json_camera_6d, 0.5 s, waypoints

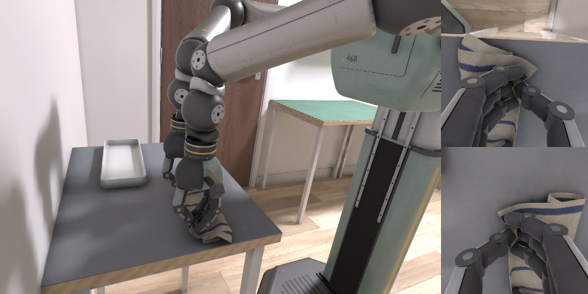R -100 97 683, -9 93 36, 93 -5 37, 0, tips 0 -7 145, 23 -2 144, 0 9 149, -23 0 145. L -52 150 557, -9 93 36, -93 5 -37, 0, tips 0 8 146, 23 1 144, 0 -8 149, -23 2 145. Base. Camera 380, 9 -93 -36
{"right": {"position": [-0.100, 0.097, 0.683], "rotation": [-0.363, -0.367, 0.857, 0.928, -0.054, 0.370], "gripper": 0.000, "thumb": [0.000, -0.007, 0.145], "index": [0.023, -0.002, 0.144], "middle": [0.000, 0.009, 0.149], "ring": [-0.023, 0.000, 0.145]}, "left": {"position": [-0.052, 0.150, 0.557], "rotation": [0.359, 0.367, -0.858, -0.929, 0.051, -0.366], "gripper": 0.000, "thumb": [0.000, 0.008, 0.146], "index": [0.023, 0.001, 0.144], "middle": [0.000, -0.008, 0.149], "ring": [-0.023, 0.002, 0.145]}, "base": [0.000, 0.000, 0.000]}

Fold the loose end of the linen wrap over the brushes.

{"right": {"position": [-0.116, 0.099, 0.677], "rotation": [-0.364, -0.367, 0.856, 0.915, 0.031, 0.402], "gripper": 0.003, "thumb": [0.000, -0.013, 0.145], "index": [0.023, 0.010, 0.147], "middle": [0.000, 0.010, 0.145], "ring": [-0.023, 0.010, 0.147]}, "left": {"position": [-0.067, 0.153, 0.551], "rotation": [0.364, 0.368, -0.856, -0.915, -0.031, -0.403], "gripper": 0.002, "thumb": [0.000, 0.012, 0.145], "index": [0.023, -0.010, 0.146], "middle": [0.000, -0.009, 0.145], "ring": [-0.023, -0.009, 0.147]}, "base": [0.000, 0.000, -0.001]}
